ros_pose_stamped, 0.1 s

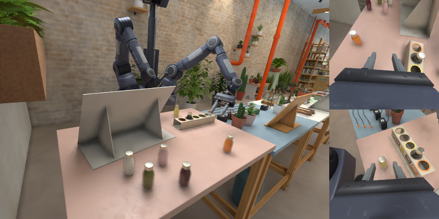R 290 185 133, -20 72 -66, 96 27 0, 50. L 489 429 129, 54 -54 -64, -71 -70 0, 46. Base. Camera 1294 115 403, -94 3 -33, 0 100 9
right_pose: {position: {x: 0.2905, y: 0.1853, z: 0.1331}, orientation: {x: -0.549, y: -0.728, z: -0.250, w: 0.327}}
right_gripper: {position: 0.0500}
left_pose: {position: {x: 0.4888, y: 0.4290, z: 0.1295}, orientation: {x: 0.836, y: -0.349, z: 0.391, w: 0.161}}
left_gripper: {position: 0.0461}
base: {forward: 0.0000, left: 0.0000, turn_left: 0.000}

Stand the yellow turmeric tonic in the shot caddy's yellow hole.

right_pose: {position: {x: 0.2849, y: 0.1848, z: 0.1325}, orientation: {x: -0.531, y: -0.746, z: -0.235, w: 0.327}}
left_pose: {position: {x: 0.4887, y: 0.4288, z: 0.1296}, orientation: {x: 0.836, y: -0.349, z: 0.392, w: 0.160}}
